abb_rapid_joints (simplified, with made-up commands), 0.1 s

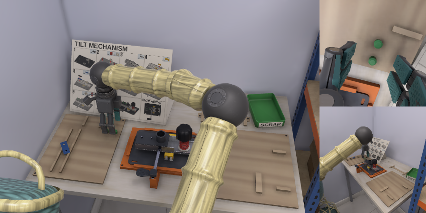R joints 126 21 60 95 -56 -75 -26, 742 12 53, -1 0 -100, 100 -7 -1, 64. Torso joints 424. Camera -174 -304 967, 74 10 -66, 10 -99 -4
MoveAbsJ [125.8,21.3,60.4,94.6,-56.4,-75.0,-25.8], v10, fine, tool0;
g_MoveTo 64.4;
Set_torso [424.2];

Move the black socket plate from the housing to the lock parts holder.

MoveAbsJ [128.7,25.4,60.7,97.5,-55.7,-77.4,-26.7], v300, fine, tool0;
g_MoveTo 74.9;
